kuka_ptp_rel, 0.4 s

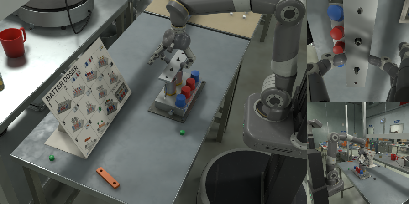R joints 9 2 5 105 -26 88 -17, 499 -33 997, 0 0 -100, 98 -22 0, 46, tips 0 -37 159, 30 100 174, 0 32 161, -30 95 176. Torso joints 574. Base. Camera 352 1274 2017, 13 -71 -69, -98 -20 3

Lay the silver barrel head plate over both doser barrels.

PTP_REL {A1 -0.01, A2 0.21, A3 -0.02, A4 1.10, A5 0.63, A6 -1.67, A7 0.66}
GRIP(31.2)
